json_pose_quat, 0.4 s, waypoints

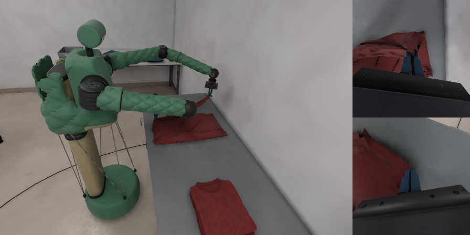R 469 173 842, 0 0 -100, -48 88 0, 2. L 985 216 1032, 0 0 -100, 87 -50 0, 4. Base. Camera 318 -1151 1814, 21 79 -58, 98 -21 5
{"right": {"position": [0.469, 0.173, 0.842], "rotation": [0.000, -0.247, 0.969, 0.002], "gripper": 0.002}, "left": {"position": [0.985, 0.216, 1.032], "rotation": [0.001, 0.866, 0.500, 0.002], "gripper": 0.004}, "base": [0.000, 0.000, 0.000]}

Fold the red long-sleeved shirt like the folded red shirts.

{"right": {"position": [0.468, 0.174, 0.841], "rotation": [0.000, -0.245, 0.970, 0.002], "gripper": 0.000}, "left": {"position": [0.989, 0.209, 1.025], "rotation": [0.001, 0.865, 0.501, 0.002], "gripper": 0.003}}
